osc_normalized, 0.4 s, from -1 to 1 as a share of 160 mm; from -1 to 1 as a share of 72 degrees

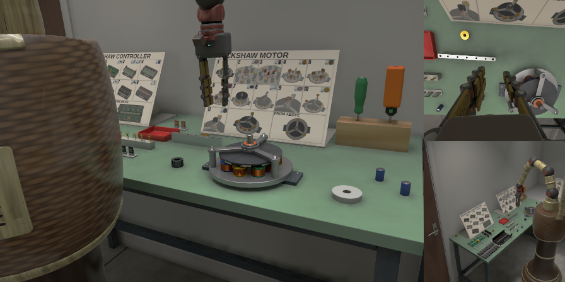R 344 -419 157, -1 -1 -100, -52 -86 1, 38. Base. Camera -624 -291 361, 94 -10 -32, -13 -99 -5

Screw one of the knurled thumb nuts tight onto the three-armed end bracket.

[0.443, 0.117, -0.234, 0.001, -0.003, 0.224, 0.42, 0.000, 0.000, 0.000]
